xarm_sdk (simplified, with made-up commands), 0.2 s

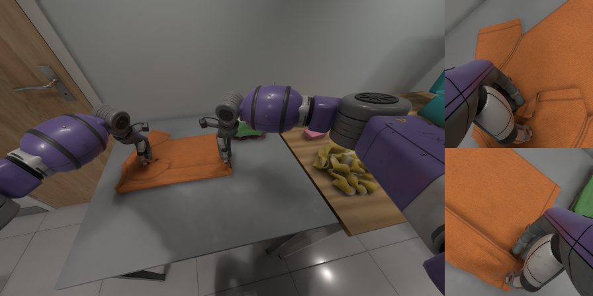R 530 -95 836, -47 0 -88, 88 0 -47, 29, tips 15 25 125, 21 69 126, 4 69 126, -13 70 122. L 600 210 812, -38 1 -92, -92 0 38, 32, tips 15 -23 125, 21 -70 125, 4 -71 125, -12 -71 122. Base. Head -11 47. Camera 174 -16 1283, 67 -14 -73, -20 -98 0
right.set_servo_cartesian([529.9, -95.3, 835.7, -151.9, 0.0, 89.9])
right.set_gripper_position(260)
right.move_thumb(15.2, 24.6, 124.8)
right.move_index(21.3, 69.1, 125.5)
right.move_middle(3.6, 69.0, 125.5)
right.move_ring(-12.8, 69.6, 121.6)
left.set_servo_cartesian([600.1, 209.9, 811.7, 157.6, 0.4, -89.9])
left.set_gripper_position(287)
left.move_thumb(14.6, -23.2, 124.6)
left.move_index(21.0, -70.4, 125.4)
left.move_middle(3.8, -70.6, 125.4)
left.move_ring(-12.5, -71.2, 121.7)
base.move(0.0, 0.0, 0.0)
head.move(-11.4, 47.0)

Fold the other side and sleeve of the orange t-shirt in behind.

right.set_servo_cartesian([525.8, -95.5, 846.7, -151.8, 0.1, 89.9])
right.set_gripper_position(261)
right.move_thumb(15.4, 24.5, 124.8)
right.move_middle(3.7, 69.0, 125.5)
right.move_ring(-12.8, 69.7, 121.6)
left.set_servo_cartesian([598.6, 208.6, 811.1, 163.6, 0.2, -89.9])
left.set_gripper_position(316)
left.move_thumb(14.6, -21.2, 124.6)
left.move_index(21.0, -71.7, 125.4)
left.move_middle(3.8, -72.7, 125.3)
left.move_ring(-12.5, -73.2, 121.7)
base.move(-0.1, 0.0, 0.0)
head.move(-11.3, 47.0)
